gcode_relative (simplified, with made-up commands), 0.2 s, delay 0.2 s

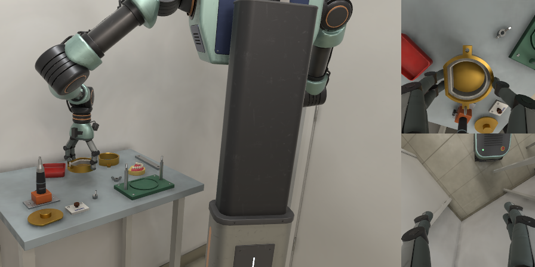R 538 -318 1103, 0 0 -100, 0 100 0, 126, tips 0 -75 146, 12 74 147, -12 74 147. L 315 473 935, 0 0 -100, -59 -81 0, 78, tips 0 49 146, 12 -46 147, -12 -46 147. Base. Camera -886 323 1380, 94 -21 -26, -20 -98 8

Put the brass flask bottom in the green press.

T2 G91 G1 X-8.1 Y-51.8 Z16.0 A-0.1 B-0.1 C-5.1 S63.8
